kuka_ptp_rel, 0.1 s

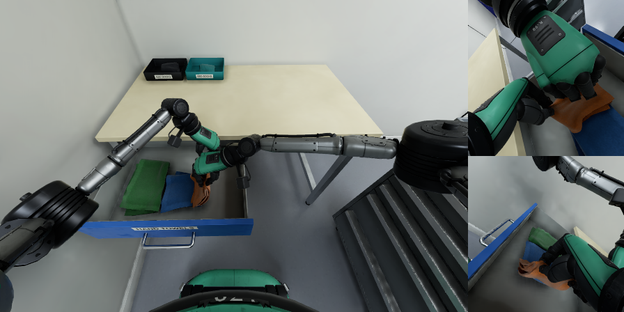R joints 81 27 -103 94 107 -27 -42, 416 101 808, -1 22 -97, 0 97 22, 3, tips 14 35 124, 21 52 126, 3 53 128, -13 49 122, -27 49 109. L joints 51 26 -44 81 66 -85 -55, 517 101 808, 1 20 -98, 0 98 20, 2, tips 18 -36 125, 22 -53 126, 6 -52 127, -12 -47 122, -28 -49 109. Torso joints 249. Base. Head 0 44. Camera 133 0 1296, 63 0 -78, 0 -100 0

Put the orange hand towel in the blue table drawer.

R: PTP_REL {A1 0.70, A2 0.12, A3 -0.89, A4 0.17, A5 -0.91, A6 -0.43, A7 1.07}
R: GRIP(0.0)
L: PTP_REL {A1 -0.37, A2 -0.52, A3 0.04, A4 -0.34, A5 -0.03, A6 0.75, A7 0.11}
L: GRIP(0.0)
